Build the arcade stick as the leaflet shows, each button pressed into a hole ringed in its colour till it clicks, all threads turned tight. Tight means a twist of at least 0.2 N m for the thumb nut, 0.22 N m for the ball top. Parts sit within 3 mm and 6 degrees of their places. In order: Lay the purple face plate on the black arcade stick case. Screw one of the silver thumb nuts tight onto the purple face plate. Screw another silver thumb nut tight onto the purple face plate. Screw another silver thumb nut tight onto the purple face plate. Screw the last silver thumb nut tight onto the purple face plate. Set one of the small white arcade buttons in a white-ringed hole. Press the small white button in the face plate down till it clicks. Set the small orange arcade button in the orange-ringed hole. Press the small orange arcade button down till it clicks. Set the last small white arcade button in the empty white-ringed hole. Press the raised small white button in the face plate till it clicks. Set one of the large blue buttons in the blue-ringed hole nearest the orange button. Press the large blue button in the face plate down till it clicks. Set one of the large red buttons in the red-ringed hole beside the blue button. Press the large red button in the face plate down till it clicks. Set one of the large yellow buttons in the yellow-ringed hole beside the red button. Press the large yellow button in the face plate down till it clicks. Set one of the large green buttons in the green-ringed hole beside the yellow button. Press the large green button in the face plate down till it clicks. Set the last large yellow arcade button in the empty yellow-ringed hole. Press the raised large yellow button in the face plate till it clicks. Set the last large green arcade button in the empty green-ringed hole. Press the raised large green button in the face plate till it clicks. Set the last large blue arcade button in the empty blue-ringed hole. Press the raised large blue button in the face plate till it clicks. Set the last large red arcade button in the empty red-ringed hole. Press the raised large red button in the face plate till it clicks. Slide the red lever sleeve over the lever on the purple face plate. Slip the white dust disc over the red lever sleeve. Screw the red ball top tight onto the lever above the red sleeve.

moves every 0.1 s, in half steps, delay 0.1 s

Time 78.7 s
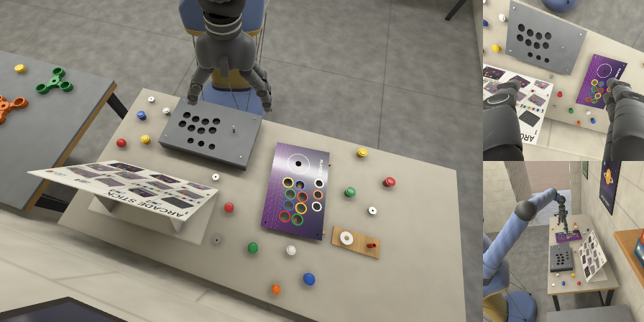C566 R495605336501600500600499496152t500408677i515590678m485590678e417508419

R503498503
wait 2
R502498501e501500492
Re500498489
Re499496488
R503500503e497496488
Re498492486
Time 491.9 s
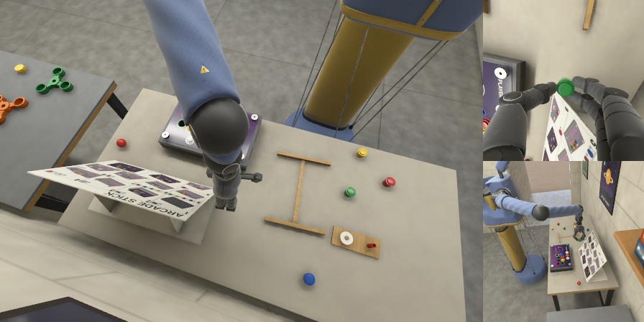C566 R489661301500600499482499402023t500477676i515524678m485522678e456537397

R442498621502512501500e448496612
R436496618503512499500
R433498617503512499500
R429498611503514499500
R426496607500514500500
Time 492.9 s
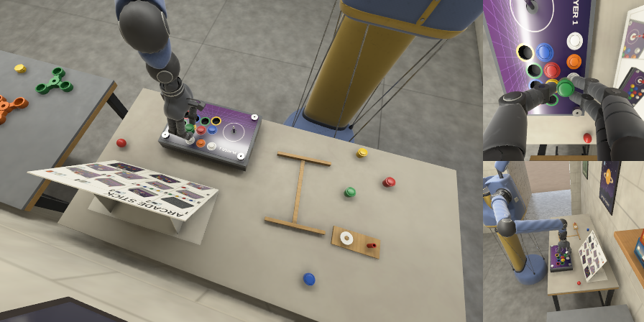C566 R451661357500600499461499408023t500477676i515524678m485522678e440537458

R458506554502508501500
R473510536500506500500
R484510521500504500500
R493508510
R501506503
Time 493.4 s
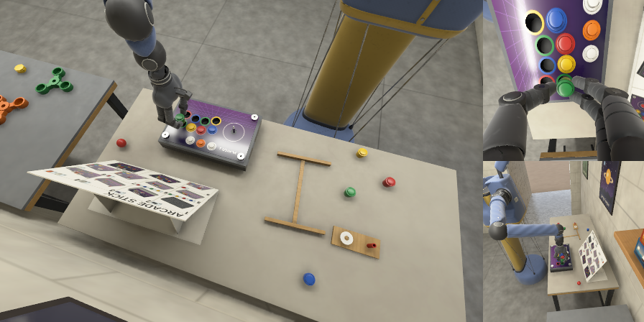C566 R444664365500600500456500410023t500477676i515524678m485522678e440539467

hold
hold
hold
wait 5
R503496499
hold
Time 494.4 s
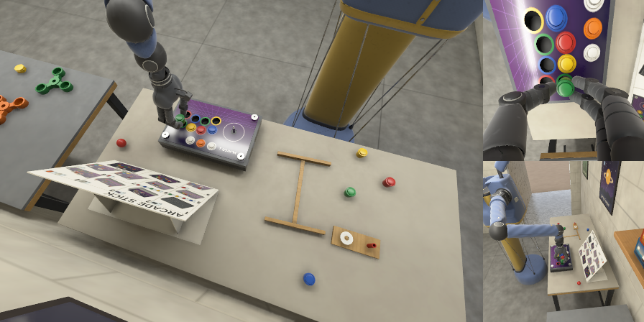C566 R444665365500600500456500410023t500477676i515524678m485522678e440540466

hold
hold
R504498502
R503502503
R503504503
R503506503
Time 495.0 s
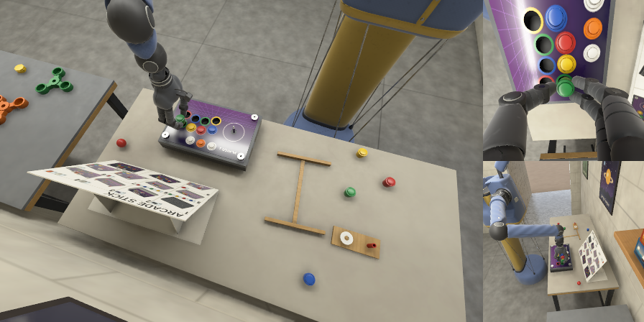C566 R444666366500600500456500410023t500477676i515524678m485522678e440540466

R504506502
R502506501
R503504499
R503504499
R504504502
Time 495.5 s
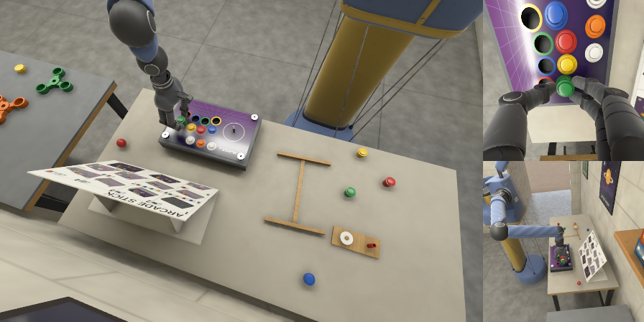C566 R444668365500600500456500410023t500477676i515524678m485522678e440541465

R504504502
R502496501
hold
Rt500508497m500496499
hold
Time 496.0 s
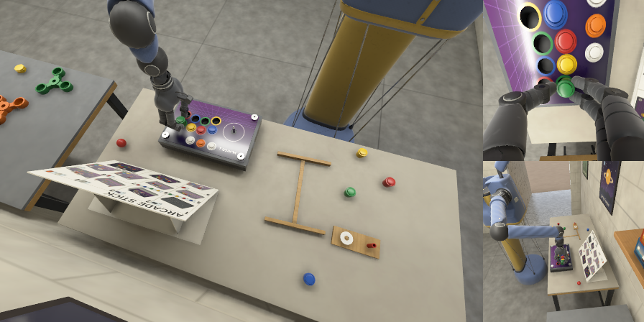C566 R444669365500600500456500410022t500477676i515524678m485521677e440541465

R504496502
hold
hold
R504498502
R504500502
R504502502
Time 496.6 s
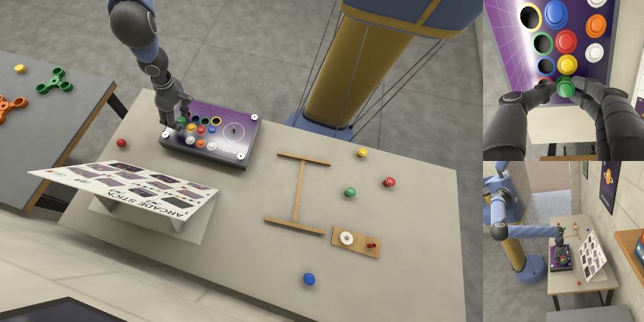C566 R444669366500600500456500410022t500478676i515524678m485522678e440541466

R504502502
R502496501
hold
hold
hold
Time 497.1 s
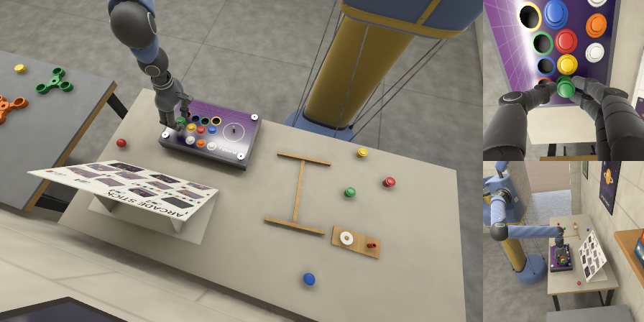C566 R444669366500600500456500410022t500478676i515523678m485522678e440541466

R504496502
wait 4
R504494502
R504492502
R503492503
hold
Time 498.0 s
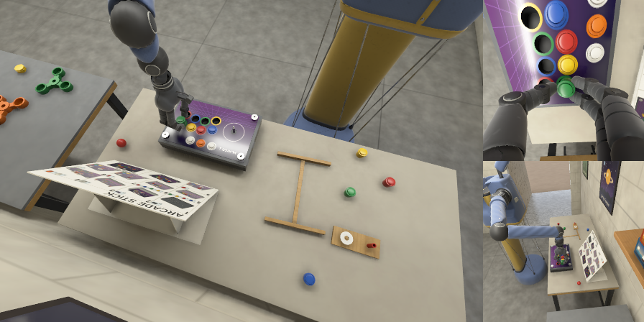C566 R444669366500600500456500410022t500478676i515523678m485522678e440541466

R504496502
hold
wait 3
R503496503
hold
R503498503
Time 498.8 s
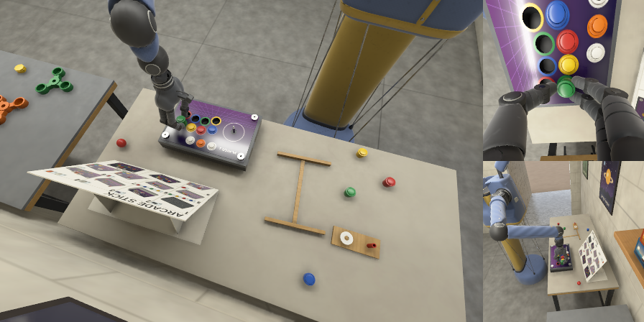C566 R444668366500600500456500410022t500478676i515523678m485522678e440541467

R504500502
R504502502
R503504499
R502504501
R504496502
